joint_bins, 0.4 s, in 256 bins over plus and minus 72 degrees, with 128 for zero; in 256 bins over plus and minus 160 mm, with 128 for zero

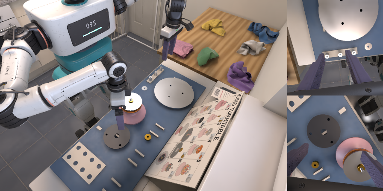R joints 90 36 -80 105 -87 99 22, 433 -133 151, 0 0 -100, -75 67 0, 128. L joints 131 59 -121 119 -70 86 -123, 380 269 186, 0 0 -100, 6 -100 0, 50. Torso joints 331. Base. Camera 735 -376 746, -38 49 -78, 76 65 4

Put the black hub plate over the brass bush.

117 139 123 127 117 119 115 255 128 128 128 128 128 128 128 100 128 128 128 128
